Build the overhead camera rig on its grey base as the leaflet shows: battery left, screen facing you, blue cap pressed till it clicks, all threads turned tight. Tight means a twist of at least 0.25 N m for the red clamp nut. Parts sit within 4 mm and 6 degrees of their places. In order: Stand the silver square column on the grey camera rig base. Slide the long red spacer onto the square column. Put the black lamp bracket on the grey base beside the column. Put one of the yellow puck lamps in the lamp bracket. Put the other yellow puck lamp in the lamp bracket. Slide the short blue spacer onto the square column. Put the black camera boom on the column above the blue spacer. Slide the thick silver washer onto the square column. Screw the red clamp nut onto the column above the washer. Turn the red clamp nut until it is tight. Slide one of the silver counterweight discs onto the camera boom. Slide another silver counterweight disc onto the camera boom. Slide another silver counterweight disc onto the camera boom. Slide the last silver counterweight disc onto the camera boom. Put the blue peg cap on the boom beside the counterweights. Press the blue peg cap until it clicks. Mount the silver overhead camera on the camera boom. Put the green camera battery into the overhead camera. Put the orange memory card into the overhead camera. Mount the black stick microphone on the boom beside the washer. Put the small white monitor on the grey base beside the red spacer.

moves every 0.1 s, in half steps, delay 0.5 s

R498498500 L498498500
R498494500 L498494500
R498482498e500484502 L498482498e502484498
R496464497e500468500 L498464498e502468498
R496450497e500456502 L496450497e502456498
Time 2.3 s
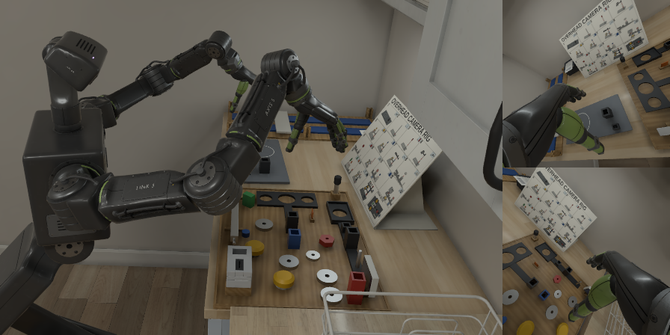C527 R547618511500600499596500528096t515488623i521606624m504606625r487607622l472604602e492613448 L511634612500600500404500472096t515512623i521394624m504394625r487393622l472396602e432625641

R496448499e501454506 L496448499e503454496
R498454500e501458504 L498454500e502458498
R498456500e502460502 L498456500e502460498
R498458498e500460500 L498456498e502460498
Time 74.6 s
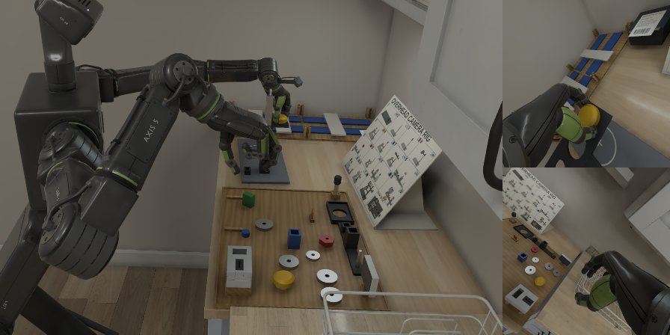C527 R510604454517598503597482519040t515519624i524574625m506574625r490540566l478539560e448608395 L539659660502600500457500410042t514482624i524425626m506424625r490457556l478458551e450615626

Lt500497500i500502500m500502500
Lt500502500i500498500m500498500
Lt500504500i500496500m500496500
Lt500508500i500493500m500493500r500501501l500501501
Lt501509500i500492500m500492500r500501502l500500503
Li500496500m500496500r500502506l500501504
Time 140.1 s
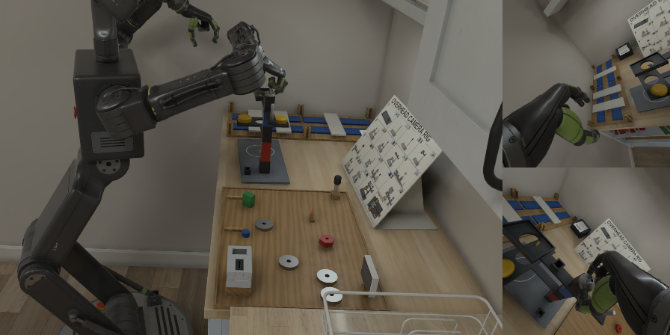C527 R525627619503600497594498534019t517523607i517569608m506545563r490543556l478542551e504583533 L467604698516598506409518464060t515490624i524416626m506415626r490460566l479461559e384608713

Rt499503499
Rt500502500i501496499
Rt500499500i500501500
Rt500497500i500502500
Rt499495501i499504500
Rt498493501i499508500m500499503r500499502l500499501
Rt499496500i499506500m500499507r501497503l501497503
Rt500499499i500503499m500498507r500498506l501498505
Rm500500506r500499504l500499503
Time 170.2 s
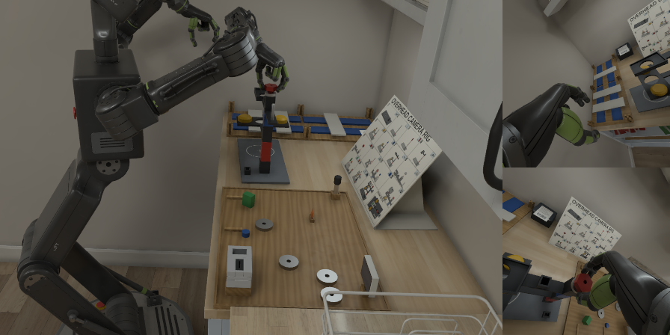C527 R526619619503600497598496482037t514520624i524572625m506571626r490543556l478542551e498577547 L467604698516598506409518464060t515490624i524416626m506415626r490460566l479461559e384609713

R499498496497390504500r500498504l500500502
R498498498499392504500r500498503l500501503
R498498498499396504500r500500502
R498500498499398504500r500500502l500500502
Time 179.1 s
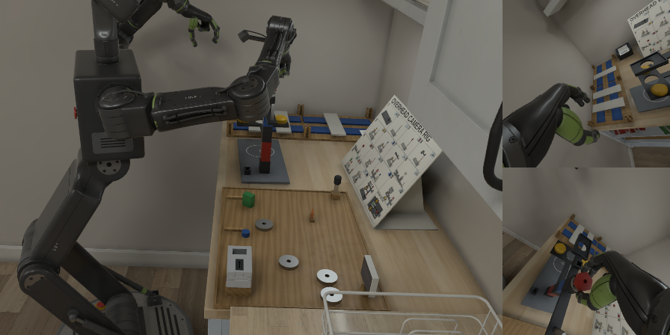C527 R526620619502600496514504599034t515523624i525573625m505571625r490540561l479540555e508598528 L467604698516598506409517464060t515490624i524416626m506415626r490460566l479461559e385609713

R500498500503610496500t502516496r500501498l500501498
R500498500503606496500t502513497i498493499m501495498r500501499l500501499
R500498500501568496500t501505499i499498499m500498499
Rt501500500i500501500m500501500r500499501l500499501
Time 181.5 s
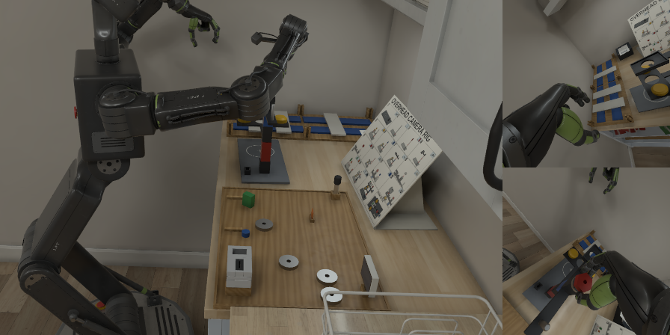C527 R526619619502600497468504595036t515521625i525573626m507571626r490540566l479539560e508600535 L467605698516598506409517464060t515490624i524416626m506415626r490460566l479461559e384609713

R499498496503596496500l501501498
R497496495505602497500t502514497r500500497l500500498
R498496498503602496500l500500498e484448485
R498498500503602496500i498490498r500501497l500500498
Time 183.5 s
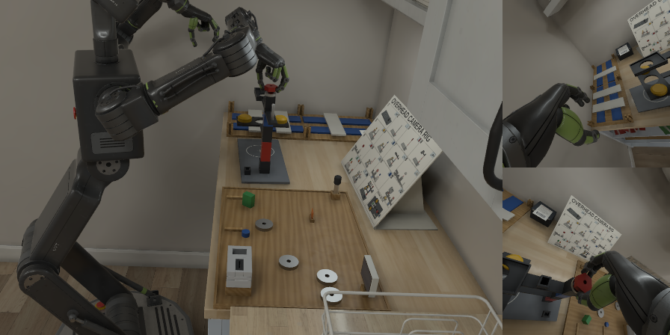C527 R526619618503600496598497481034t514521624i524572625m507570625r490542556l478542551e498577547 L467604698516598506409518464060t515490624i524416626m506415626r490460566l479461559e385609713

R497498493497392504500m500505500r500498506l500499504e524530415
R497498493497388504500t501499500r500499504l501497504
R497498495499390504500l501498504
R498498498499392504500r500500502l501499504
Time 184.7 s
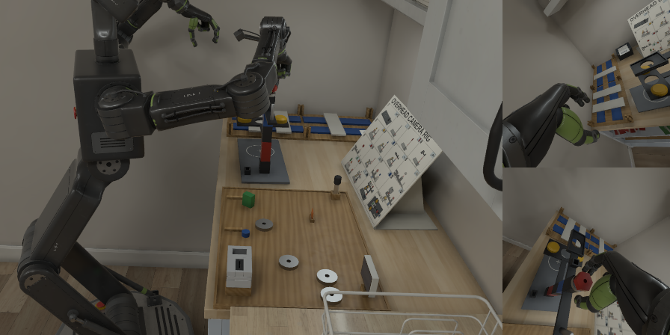C527 R526620619502600496512504599049t514514624i524578625m507579625r490541563l479539559e507595526 L467605698516598506409517464060t515490624i524416626m506415626r490460566l479461559e384609713

R499498492500504500500t500508498i499495499m499499498r500500497l500500498
R499498496500504500500i499492499m499495498l501500497
R498498498500530498500m500495498r500500497
R498498498500570498500t501508498i499492498m500495498r500500497l501501497
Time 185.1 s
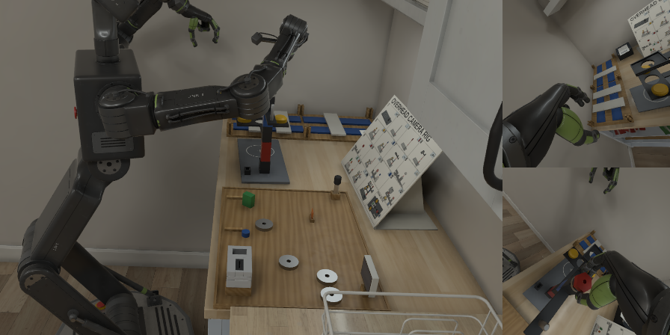C527 R526620619502600497467504594036t515521625i524572626m507570626r490540566l479539560e508599534 L467605698516598506409517464060t515490624i524416626m506415626r490460566l479461559e384609713

R499498496503596496500t502511497i499491498m500494498
R499496496505602497500t503512497r499500497l500500498e486454461
R498496498505602497500t503515497i499489498m500492498r499500497l500500498
R498496498503604494500l500500498
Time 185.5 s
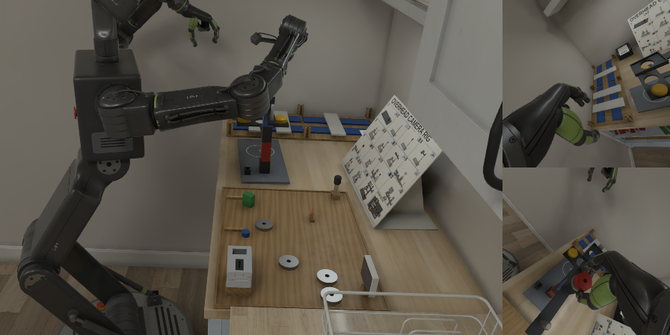C527 R526620619503600496478504597035t514523624i524574626m506572625r491540563l479539557e508598532 L467604698516598506409518464060t515490624i524416626m506415626r490460566l479461559e384609713

R498496500503606494500r500501497l500501498
R498496500503608496500e478446559
R498496500505610497500
R498498500503610496500r500501499l500501499
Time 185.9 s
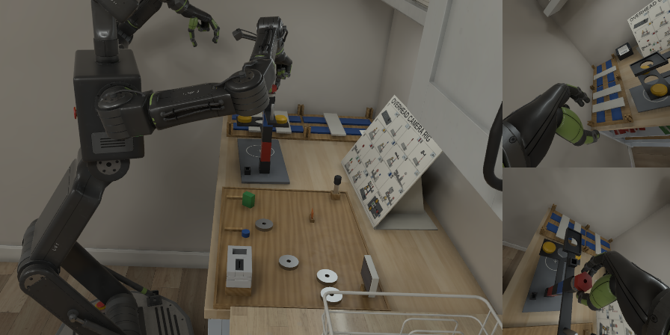C527 R526620618502600496540503592034t515523624i524573625m506571624r490540560l479540554e507593525 L467604698516598506409518464060t515490624i524416626m506415626r490460566l479461559e384609713

R498498500503596496500t502511498i499494499m500496499e474474587
R498498498501554496500t501503500i500499500m500499500l500500501
R500498498500516498500t502499500i500502500m500501500r500499501l500499501
Rt503497500i500504500m500503500
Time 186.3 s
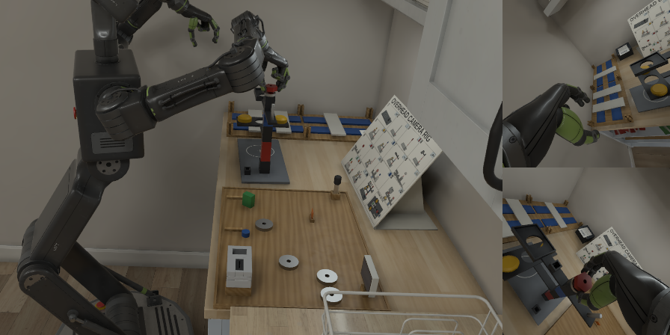C527 R526620618502600496597499526034t514522624i524572625m506570625r490541557l478541552e501579536 L467604698516598506409518464060t515490624i524416626m506415626r490460566l479461559e384609713

R499500496500484502500t503494500i500507500m500507500r500499501
R498500498499442504500t503495500i500505500m500507500r500498503l500500502
R498498498497406504500t502496500r500499506l501498503
R499498494497392504500t501499500r500500504l501499505e524534417
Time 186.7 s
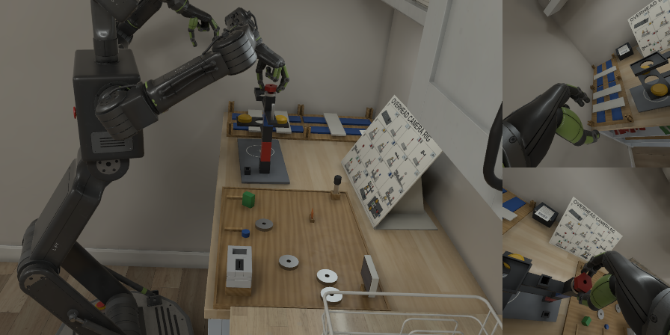C527 R526620619503600496598496482035t511521624i524572625m506571625r490542556l478541552e498576546 L467605698516598506409518464060t515490624i524416626m506415626r490460566l479461559e385609713

R497498493499390504500r500500503
R497498495499392504500t500501500r500500502l500500503
R498498498499394504500r500500502
R500498500499396504500r500500502l500500502
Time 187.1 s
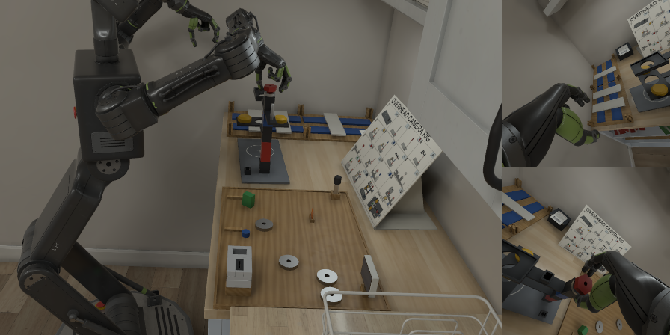C527 R526620619502600496599499511048t515515624i524578625m506578625r490539559l478540554e500577542 L467605698516598506409517464060t515490624i524416626m506415626r490460566l479461559e385608713

R500498498499398504500
R499498496499396504500r500501501e512540536
R497498495499398504500t500504500i500496500m500497500r500501501
R496498497500430502500t500512500i500488500m500489500
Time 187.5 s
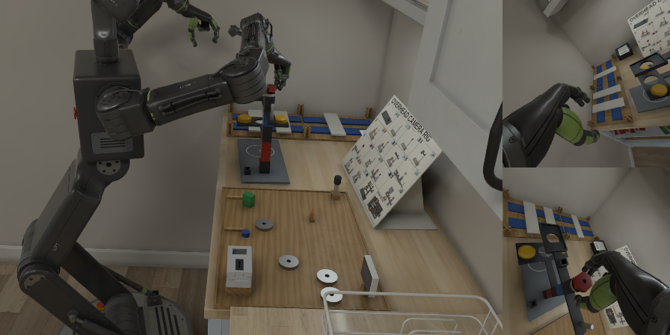C527 R526620618502600496561502579049t515515624i524579625m506578625r490539564l478539558e505586526 L467604698516598506409518464060t515490624i524416626m506415626r490460566l479461559e384609713

Ri499500500m500489500
Rt500499500i499500500m500501500
Rt500503499i499498499m500502499r500500499l501500499
R499500494500504500500t501508498i500494499m500498498r500500497l501500497
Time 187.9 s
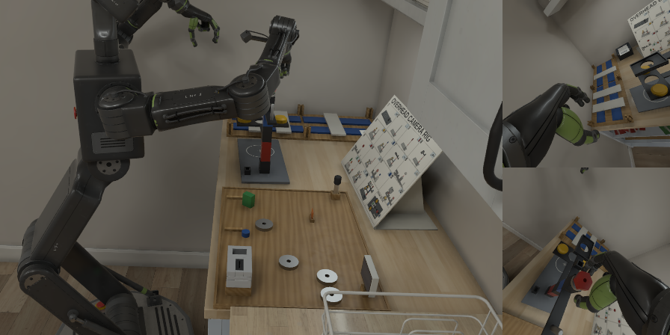C527 R526620618502600496489504599049t515515624i524578625m506578625r490540565l478539560e508597528 L467604698516598506409518464060t515490624i524416626m506415626r490460566l479461559e384609713

R501500496500508500500t500507499i500495499m500497499
R501498496500538498500t500507498i499495499m500496499r500500497l501500497
R498498498501578496500i499494499r500500497e494472450
R497498495503598496500t502509498i499493499m500495499l500500498
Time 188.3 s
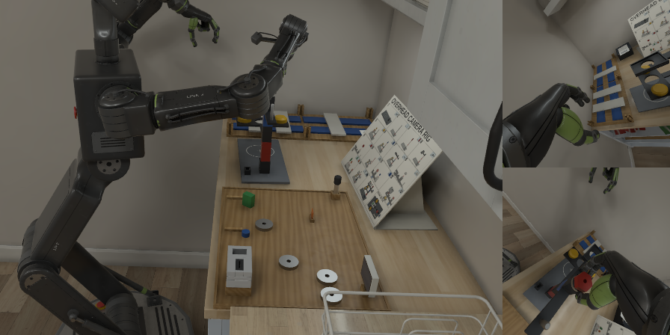C527 R526620619502600496468504595039t515521624i524576626m506574625r490540566l478539560e508599534 L467605698516598506409517464060t515490624i524416626m506415626r490460566l479461559e384609713

R497496495505602495500t503512498i499493499m500494499r500500497l500500498
R498496498505602495500l500500498
R500496500505604497500t502514497i499490498m499491498r500501497l500501498e481442519
R500498500503606496500l500501498
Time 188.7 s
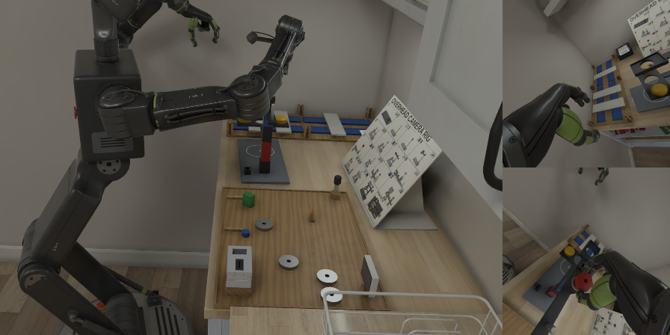C527 R526620619502600496488505599036t514523624i524575625m506574625r490540562l479539556e508598532 L467605698516598506409517464060t515490624i524416626m506415626r490460566l479461559e384609713

R498498500503608496500l500501498
R498498500505610497500t502515497i499491499m500493498r499501498e475454581
R500498498503610496500
R500498498501590496500
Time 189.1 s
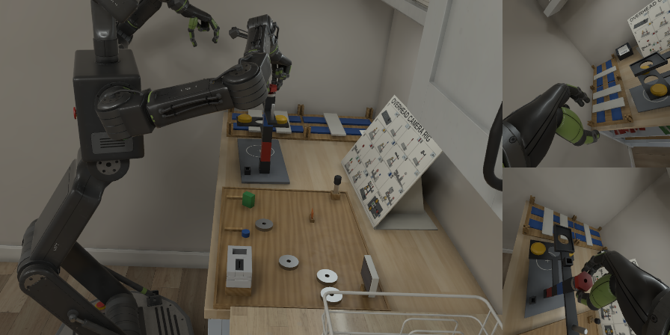C527 R526620618502600496560502580035t515524624i524574625m507573625r491540559l479539554e505589524 L467604698516598506409518464060t515490624i524416626m506415626r490460566l479461559e384609713

R500498498500548498500t505517496m500494498r500502499l500501499
hold
hold
hold
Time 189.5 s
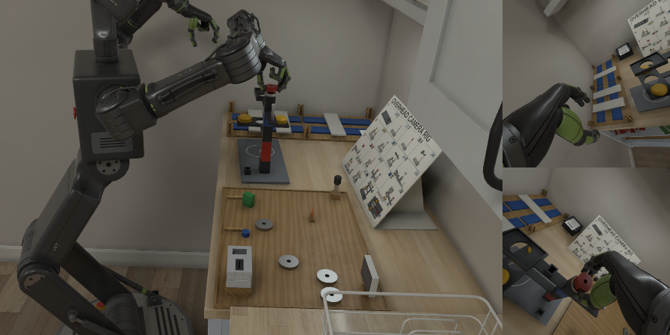C527 R526620619502600497599499512035t514523624i524572625m506572625r490541557l479541552e501578536 L467604698516598506409518464060t515490624i524416626m506415626r490460566l479461559e384609713

R498498498
hold
hold
hold
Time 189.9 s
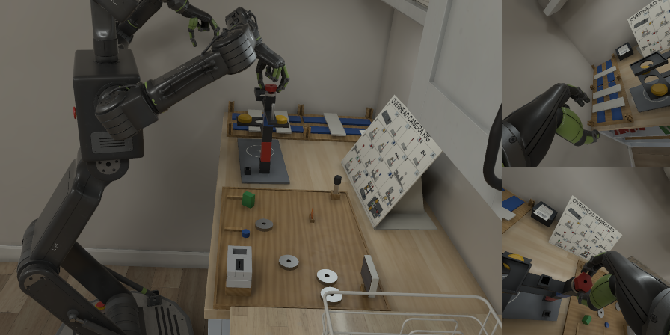C527 R526620619502600496598497481035t514522624i524572625m506571625r490543556l478542551e498575547 L467605698516598506409517464060t515490624i524416626m506415626r490460566l479461559e385609714

R501498496t503511498i499495499m500496499
Rt501502500i500499500m500499500
R503500496500498500500t500499500i500502500m500502500
R503500496500488500500t500497500i500504500m500504500
R501500496500450502500t500495500i500507500m500506500r500499501l500500501
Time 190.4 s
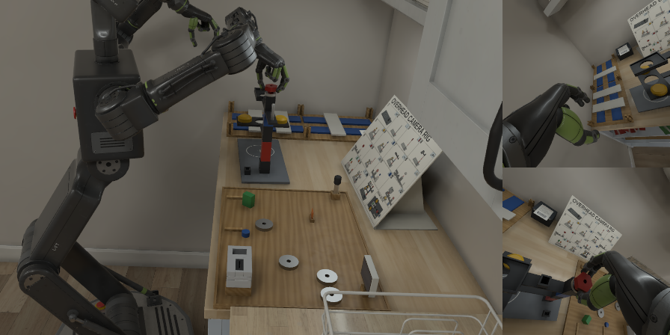C527 R526620619502600496598497481035t514522624i524572626m506571625r490543555l478542551e498575547 L467604698516598506409518464060t515490624i524416626m506415626r490460566l479461559e385609713

R499500496499412504500t501496500i500505500m500505500r500498504l500499504
R499498494497392504500t501496500l501497504e524532415
R497498495497388504500t501499500i499500500r500499506l500499504
R496498497497390506500m500501500l500500502
R496498499499392506500r500500502l500500502
R498498500499396504500r500500502
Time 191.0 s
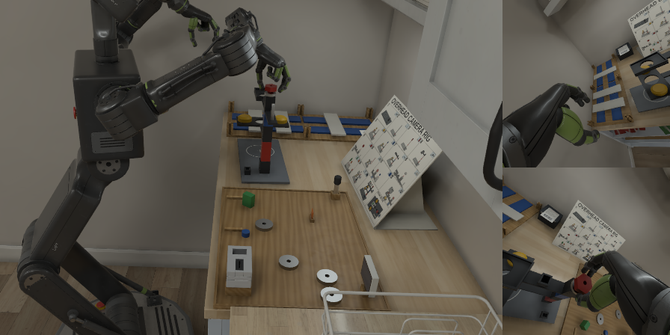C527 R526620619503600496600497497044t514517624i524576626m506575625r490543556l478542551e499576542 L467605698516598506409517464060t515490624i524416626m506415626r490460566l479461559e385609713

R500498498499398504500r500500502l500500502
R499498496499396504500e516556537
R499498496499394504500t500503500i500497500m500498500r500499502l501499503
R499500496499422504500t500512500i500488500m500489500l501499502
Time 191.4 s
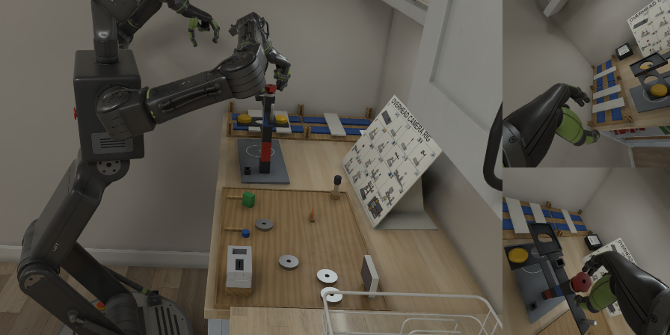C527 R526620618502600495564502577049t515514624i524579626m506579625r490541563l478540556e505588525 L467604698516598506409518464060t515490624i524416626m506415626r490460566l479461559e384609713

Rt500512500i500499500m500489500
Rt500504500i500498499m500496500
Rt500502499i499497499m500502499r500500499l500500499
R499498494500504500500t501507498i499492499m500498498r500500497l501500497
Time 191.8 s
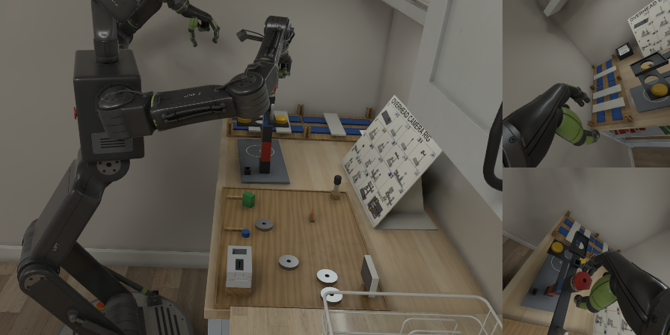C527 R526620618503600496502504600049t515515624i524579626m506579625r490541564l478540558e508597528 L467605698516598506409517464060t515490624i524416626m506415626r490460566l479461559e384609713

R499498496500506500500t501508498m500496498
R498498498500534498500t501508498i499492498m500495498r500500497l501501497
R498496498503574496500t502510498i499491499m500495499r500500497l501500497
R499496496503598494500t502511498m500495499r500500497l500500498
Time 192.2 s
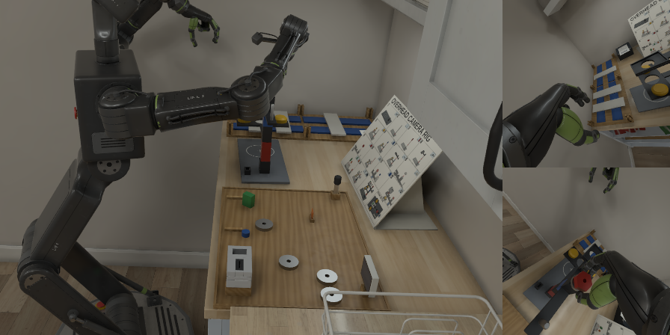C527 R526620619502600496468504595037t515522625i524576625m506573626r490540566l479539560e508600535 L467605698516598506409517464060t515490624i524416626m506415626r490460566l479461559e385609713

R497496493503606494500t502514497i499488498m500493499r500500497l500500498e488454464
R498496498505606497500m500492498r500500497l500500498
R498496500505606497500l500501498
R498498500503606496500t502512498i498489498m500495499r500501498e481444540
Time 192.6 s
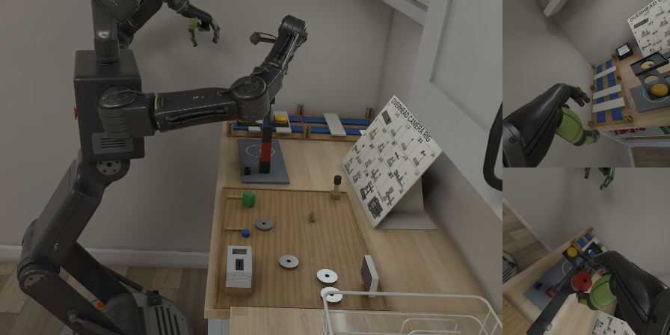C527 R526620619502600496486505599035t514523624i524575625m506572624r490540562l479539556e508599529 L467605698516598506409517464060t515490624i524416626m506415626r490460566l479461559e385609713

R498498500503608496500t502509498i498491498m500497499l500501499
R500496500503610496500t503512498m500496499r499501499l500501499
R500498498503610494500t504514497i498491498r499501499e475464591
R500498498503590494500t503508498i499495499m500498499r500501500e471466576
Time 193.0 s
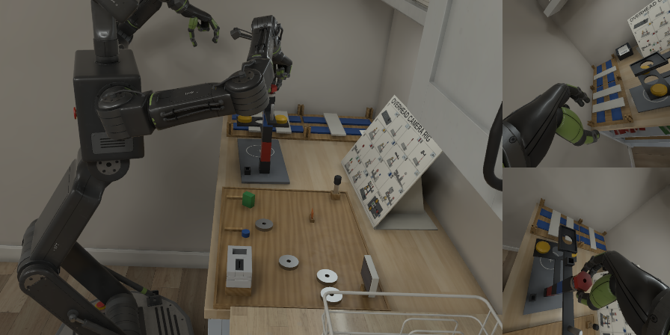C527 R526620618502600496551502586034t514524624i524574626m506571625r491540559l479539553e506592525 L467604698516598506409518464060t515490624i524416626m506415626r490460566l479461559e384609713

R500498498500546498500t501501500i501500500m500501500r501500500l500499500
R500500498500512500500t501499500i501503500m500503500
R501500496500498500500t502497500i500505500m500505500
R501500496500480500500t502495500i500506500m500507500r500499502l501500502
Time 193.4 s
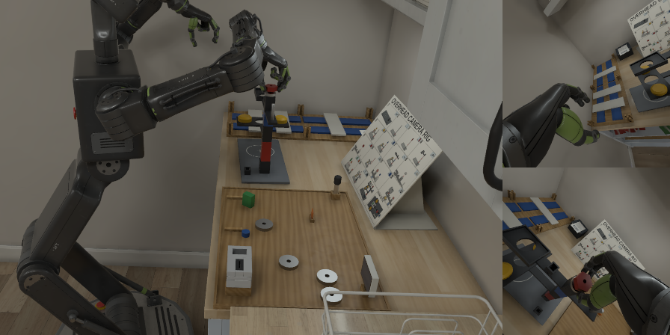C527 R526620618501600496597500522034t513522624i524573625m506570625r490541557l479541552e502581537 L467604698516598506409518464060t515490624i524416626m506415626r490460566l479461559e385609713

R498498498500446502500t503496500i499504500r499499504l501498503
R496498497499420504500t503497500l500499505
R497498495497410504500t502499500m500502500r499501505e519526430
R499498496497408504500r500500504l500500502
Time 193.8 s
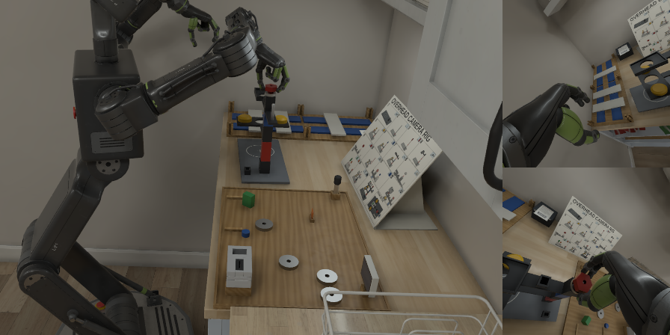C527 R526620618503600496598497482038t512520624i525573625m506571625r491541557l478540552e499577546 L467605698516598506409517464060t515490624i524416626m506415626r490460566l479461559e385609713

R498498498499408504500t500501500r500501503l501500502
R498498498500426502500t500512500i500490500m500490500r500500503l501500503
R498498498502464500500i500488500m500489500
Rt500511500i500489500m500489500
